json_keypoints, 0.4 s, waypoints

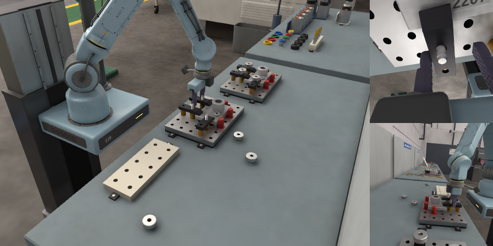R 379 292 71, -1 0 -100, -1 -100 0, 50. Base. Camera 871 -672 667, -42 72 -56, 86 51 0
{"arm": {"points": [380.7, 292.1, 191.0, 379.8, 326.9, 71.0, 378.7, 257.3, 71.1]}, "base": [0.0, 0.0, 0.000]}

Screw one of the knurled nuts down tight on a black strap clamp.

{"arm": {"points": [385.8, 289.4, 262.0, 383.3, 324.1, 142.0, 385.9, 254.6, 142.0]}}
